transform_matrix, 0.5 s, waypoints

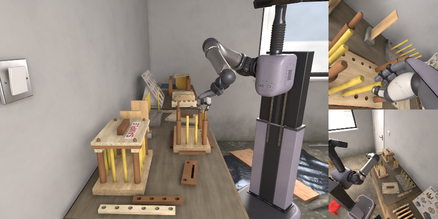R 495 -99 180, -3 -7 -100, 34 -94 5, 6, tips 12 31 104, 20 49 105, 5 50 106, -8 35 52. Base. Camera 1243 582 483, -57 -77 -28, -80 60 -2
matrix: 0.940 0.341 -0.029 0.495 0.338 -0.939 -0.069 -0.099 -0.051 0.055 -0.997 0.180; gripper: 0.006; thumb: 0.012 0.031 0.104; index: 0.020 0.049 0.105; middle: 0.005 0.050 0.106; ring: -0.008 0.035 0.052
base: 0.000 0.000 0.000

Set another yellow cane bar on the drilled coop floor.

matrix: 0.940 0.340 -0.020 0.495 0.339 -0.939 -0.056 -0.099 -0.038 0.046 -0.998 0.174; gripper: 0.009; thumb: 0.012 0.029 0.104; index: 0.020 0.051 0.105; middle: 0.005 0.052 0.105; ring: -0.008 0.034 0.053
